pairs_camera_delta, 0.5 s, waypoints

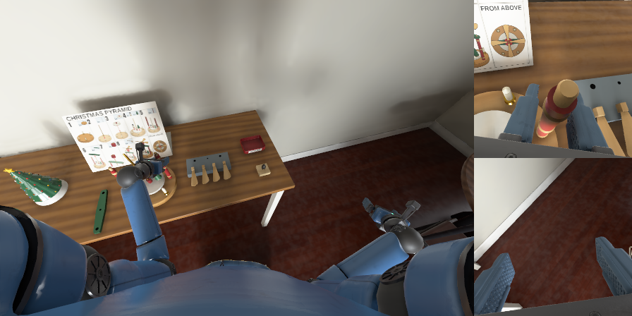R 584 204 731, 38 -16 91, 87 40 -29, 94. L -339 9 809, 8 -24 97, 100 7 -6, 34. Base. Head 3 54. Camera 826, 0 -58 -81

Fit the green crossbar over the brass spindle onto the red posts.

R: position x=+0 y=+0 z=+0 | L: position x=-4 y=+12 z=-44 | base forward=+0 left=+0 turn_left=+0.0
